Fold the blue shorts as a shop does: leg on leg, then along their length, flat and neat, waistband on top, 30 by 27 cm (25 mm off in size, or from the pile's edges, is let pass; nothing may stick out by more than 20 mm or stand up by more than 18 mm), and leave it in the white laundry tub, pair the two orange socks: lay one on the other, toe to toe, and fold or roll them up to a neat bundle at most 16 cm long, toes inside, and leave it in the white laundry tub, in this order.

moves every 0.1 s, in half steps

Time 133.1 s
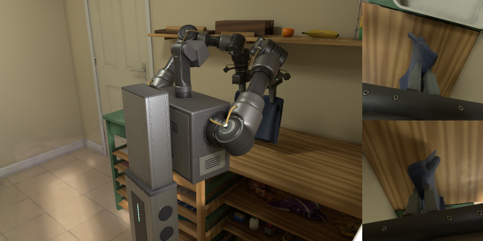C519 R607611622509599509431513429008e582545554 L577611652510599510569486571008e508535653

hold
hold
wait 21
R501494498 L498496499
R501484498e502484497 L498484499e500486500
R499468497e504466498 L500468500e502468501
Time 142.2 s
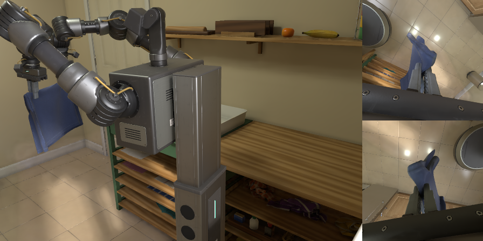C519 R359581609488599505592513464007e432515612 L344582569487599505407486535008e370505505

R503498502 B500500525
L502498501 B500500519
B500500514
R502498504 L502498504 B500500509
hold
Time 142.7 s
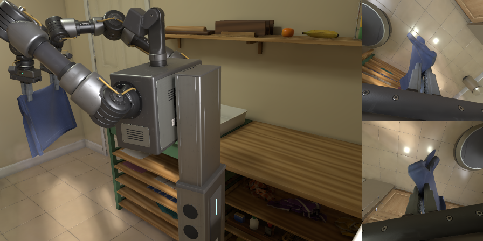C519 R354581600488599504595513471007e427514609 L342581559487599504405486529008e372505497

B507500500
B520500500
B534500500
B545500500
B553500500
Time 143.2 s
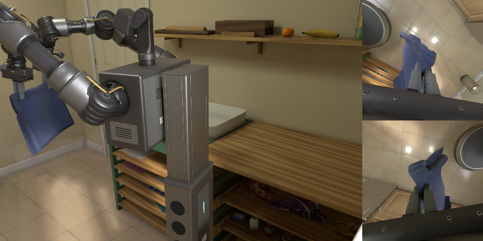C519 R344580606487599505595514471007e415514615 L331581565487599504405486529008e361505504

B558500500
B559500500
B556500500
B551500500
B541500500
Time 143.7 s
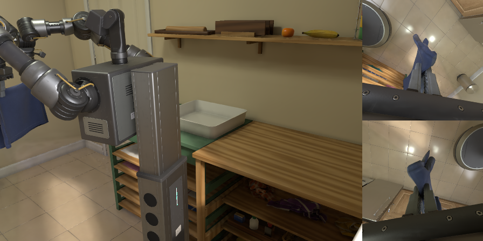C519 R313581623488599504595513471007e388514630 L301582582487599504405487529008e334505518

B529500500
B516500500
B506500498
B502500492
B505500483
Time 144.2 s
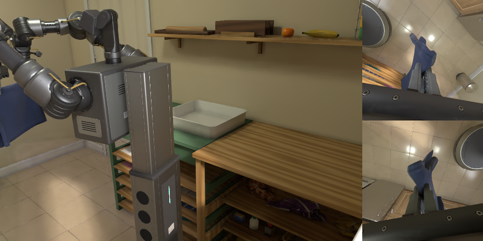C519 R309581626488599505595513470007e381514634 L296581585487599504405486529008e326505524

B509500472
R494504510 B512500463
B515499455
R504498505 L502498504 B518499448
B520499442
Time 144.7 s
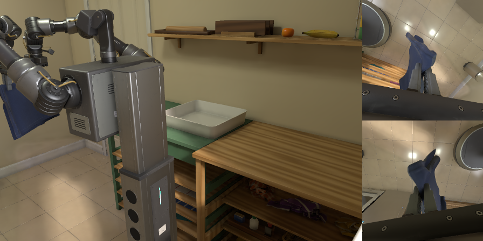C519 R315581653489599506588513455007e387514647 L296581615488599507412486545008e316505545

B521499437
L502500501 B523498430
B525498425
R502500504 L502500504 B527498423
B527498422
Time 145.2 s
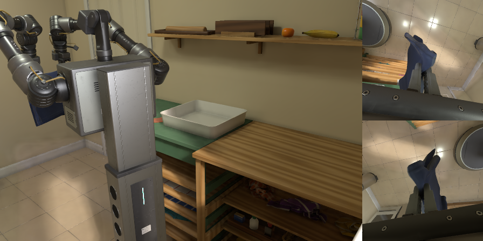C519 R335581692491599509573513432007e402514666 L306582661490599509427487567008e307505587

R504498500 B527498420
B527498419
B526498422
B526498423
B526498425
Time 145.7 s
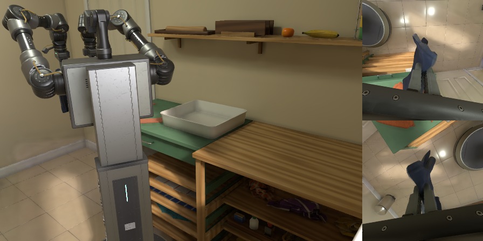C519 R365581724494599511551513415007e425514682 L328581702493599512448486585008e310505635

B524498431
B521498437
B519498442
L499496494 B517499449
B515499457
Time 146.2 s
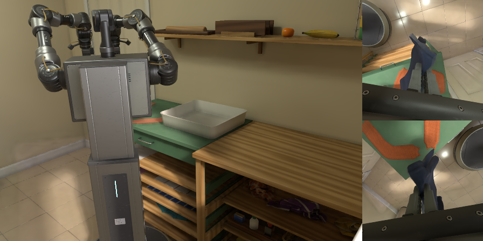C519 R399581745497599513529513405007e445514689 L358581733496599513471486595008e322505671

R497498498 B512499464
L497500498 B509499473
B506499483
R496496495 L495496492 B503499491
B501499493
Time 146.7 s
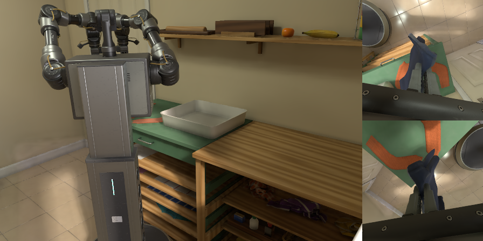C519 R409581750498599513522513403007e452514691 L367581740497599513478486597007e328505683

B500499486
L500500500 B500499475
R509500501 B500499463
L508500503 B500499452
L507498500 B499499444
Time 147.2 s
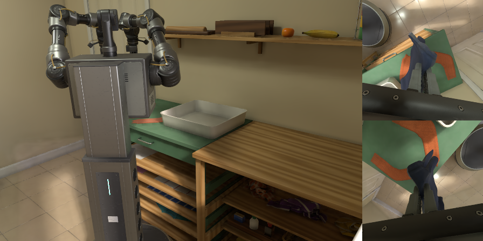C519 R428581750499599513509513401007e462514687 L386582746499599514491486599007e337505692

R504498498500502500500 L504498498 B499499436
B500499430
B500499425
R504498500 B500499423
B499499422
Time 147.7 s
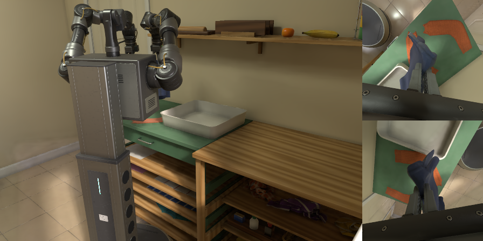C519 R469581741503599512481513403007e483514672 L427582749503599513518487597007e365505710

B499499425
L498496496 B499499426
B500499430
B499499437
B499499446
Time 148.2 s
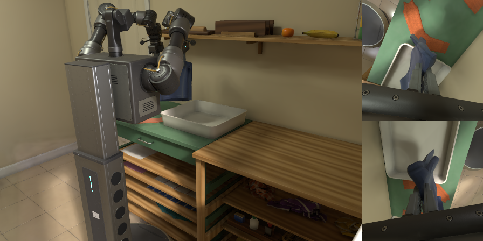C519 R503581722506599511456513411007e500514652 L465581741506599512543486589007e396505720

R497500501 B499499455
R496498500 L494498499 B500499465
B499499476
R497498501 L496500502 B499499488
R494498501 L493500503
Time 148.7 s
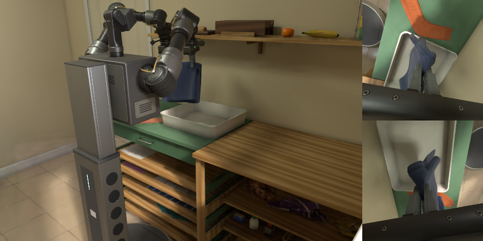C519 R515581713507599511448513416007e505514642 L478581735507599512551486585007e410505722

hold
L497498501
hold
hold
hold
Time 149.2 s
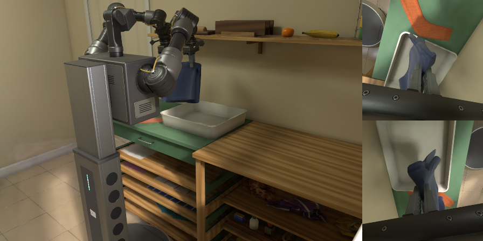C519 R514581713507599511448513416007e504514642 L478581736507599511551486585007e410505722

hold
hold
B500500500
hold
hold
hold
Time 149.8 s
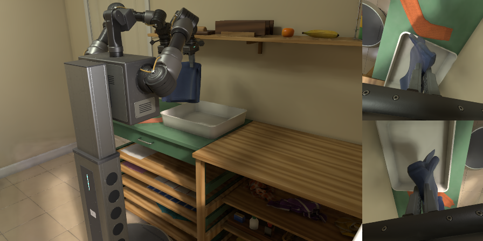C519 R514581713507599511448513416007e504514642 L477581736507599511551486585007e410505722

hold
hold
hold
hold
hold
hold
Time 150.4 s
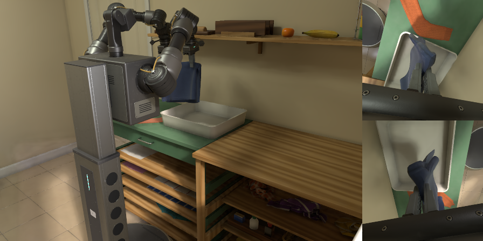C519 R514581713507599511448513416007e504514642 L477581736507599511551486585007e410505722

hold
hold
hold
hold
hold
hold
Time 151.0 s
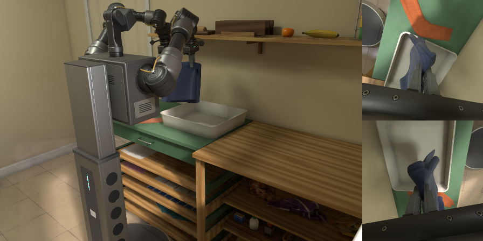C519 R514581714507599511448513416007e504514642 L477581736507599511551486585007e410505722

hold
hold
R502500497503500499500 L504498498
R505500496 L508496495503502499500
R509498494504502498500 L513496494
R511498493504502498500 L514498492503502499500
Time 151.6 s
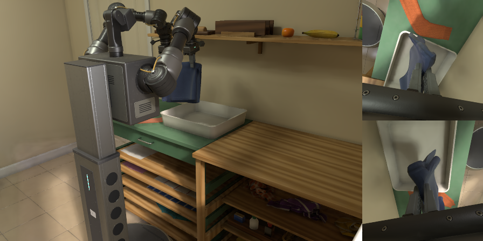C519 R515581713508599512448515416007e507514640 L479581735508599512552485584007e411505721

R514498490504502498500 L516500493504502498500
R515498491503502499500 L519500493504504498500
R516498489504504498500 L521498492504504498500
R521498489504504498500 L521498492504504498500
R522500488505504496500 L523500493505504496500
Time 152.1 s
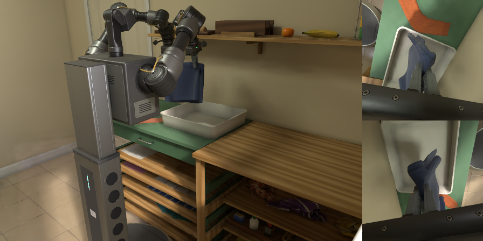C519 R519581711510598515446518418007e512513637 L484581734510598515553482583007e414505720

R524500489507504497500 L526500493505504496500
R524500489507504497500 L528500494507504497500
R526502488505506496500 L530500493507504497500
R526502488505506496500 L532502494507506497500
R528502489507504497500 L531504496505506496500
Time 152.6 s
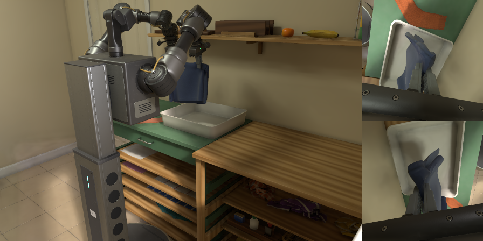C519 R525582708514597519444524421007e519512632 L491582732513597519556477580007e419505717

R530502490507504497500 L532504499506506494500
R530504490506506494500 L534504498506506494500
R530506493506506494500 L534506498508506495500
R530508493508506495500 L533508500508504495500
R532508494508506495500 L537510502508504495500
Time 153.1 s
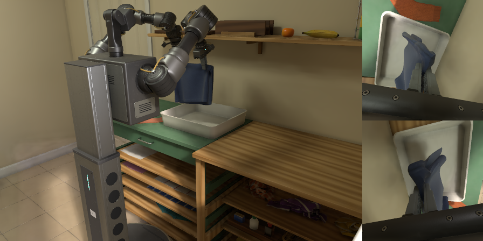C519 R533583706518595524442530424007e525513628 L499583732518595524558470576007e425507715

R531510496506506494500 L538510503506506494500
R532510499506506494500 L537510504507506493500
R531512500508506495500 L535512508507506493500e520508491
R529512502509506494500 L534514510509506494500e521510492
R531514503509506494500 L537514509508506495500e523512493
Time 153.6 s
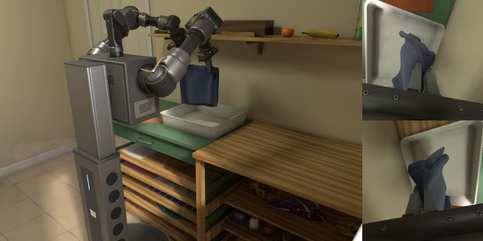C519 R540586706524593528440537429007e530515625 L508586733524593528560463571007e430510714

R533514504507506493500 L537514509508506495500
R532518506506506494500 L535516512507506493500
R530518509506506494500 L535518515507506493500
R529518511509504494500 L533518516507504493500
R529518514509502494500 L533520516506502494500
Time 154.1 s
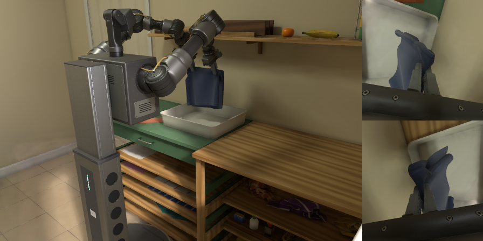C519 R548591708530590532439544434007e534518625 L517591737530590532561456566007e436515714

R532520513507502493500 L531520515508502495500
R532520517507500493500e505514508 L530520516508500495500
R529520518506500494500 L529522518507500493500
R528522520506500494500 L528520520507500493500
R525522520506500494500 L525522520506500494500
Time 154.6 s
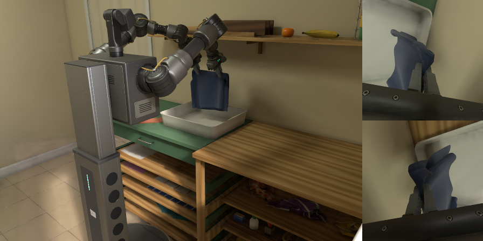C519 R556596712534587536441550437007e536523627 L525596741534587536559450563007e441521714

R525522520506500494500 L525522520506500494500
R526522519508500495500 L525524520506500494500
R523520519508500495500 L523522519506500494500
R523520519506500494500 L522520521506500494500
R521520520506500494500 L521520520506500494500e512530507
